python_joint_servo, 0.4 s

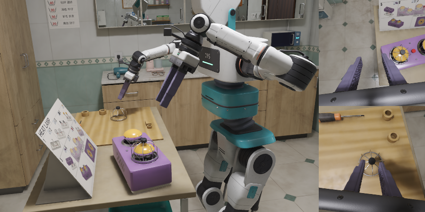R joints 84 91 -90 113 -115 66 54, 458 -510 149, 42 -20 -88, -44 -90 -1, 34. L joints 107 75 -76 118 -90 91 38, 470 336 354, 50 -4 -86, -9 -100 0, 50. Torso joints 388. Base. Camera 744 1204 625, -28 -91 -30, -95 30 -4
right.servo_j([1.462, 1.587, -1.577, 1.973, -2.006, 1.151, 0.951])
right.gripper.move(0.034)
left.servo_j([1.871, 1.301, -1.323, 2.053, -1.579, 1.596, 0.667])
left.gripper.move(0.050)
torso.move(0.388)
base.move(0.000, 0.000, 0.000)

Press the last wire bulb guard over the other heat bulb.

right.servo_j([1.451, 1.579, -1.585, 1.962, -2.016, 1.136, 0.957])
left.servo_j([1.871, 1.300, -1.323, 2.052, -1.579, 1.596, 0.667])
